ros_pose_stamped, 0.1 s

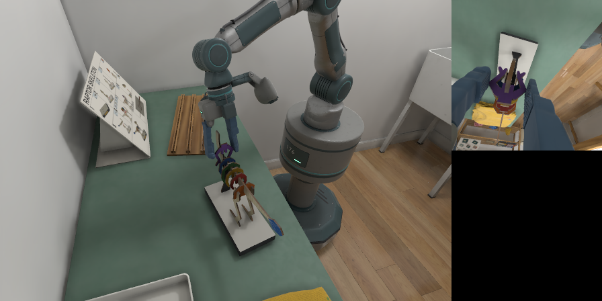R 600 101 185, -4 32 -95, -98 16 9, 58. Camera 923 532 649, -43 -61 -66, -82 57 0
pose: {position: {x: 0.5997, y: 0.1013, z: 0.1846}, orientation: {x: -0.635, y: 0.755, z: 0.138, w: 0.092}}
gripper: {position: 0.0579}

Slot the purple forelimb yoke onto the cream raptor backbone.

pose: {position: {x: 0.5992, y: 0.1001, z: 0.1803}, orientation: {x: -0.635, y: 0.754, z: 0.138, w: 0.096}}
gripper: {position: 0.0551}
